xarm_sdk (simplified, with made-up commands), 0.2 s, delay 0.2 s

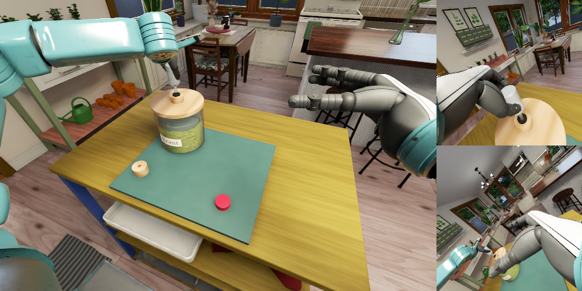R 400 26 406, 14 99 -7, 99 -15 -3, 96, tips 15 -12 123, 21 106 124, 4 106 125. L 589 417 298, 47 8 -88, -44 -84 -31, 32, tips 15 -22 124, 21 -69 125, 4 -68 125. Camera 105 35 531, 67 31 -67, 42 -91 0
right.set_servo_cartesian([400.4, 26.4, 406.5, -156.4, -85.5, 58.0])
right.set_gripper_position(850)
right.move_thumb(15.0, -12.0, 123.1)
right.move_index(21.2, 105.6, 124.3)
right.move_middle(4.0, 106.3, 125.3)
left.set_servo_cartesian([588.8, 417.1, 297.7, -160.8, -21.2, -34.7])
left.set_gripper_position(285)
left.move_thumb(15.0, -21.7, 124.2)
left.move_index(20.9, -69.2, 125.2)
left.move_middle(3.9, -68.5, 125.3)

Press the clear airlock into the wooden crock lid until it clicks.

right.set_servo_cartesian([400.4, 26.4, 406.5, -156.4, -85.5, 58.1])
left.set_servo_cartesian([588.9, 416.1, 283.9, -161.6, -21.2, -34.4])
left.set_gripper_position(156)
left.move_thumb(17.4, -47.9, 116.4)
left.move_index(20.3, -53.4, 120.0)
left.move_middle(4.4, -60.6, 122.7)
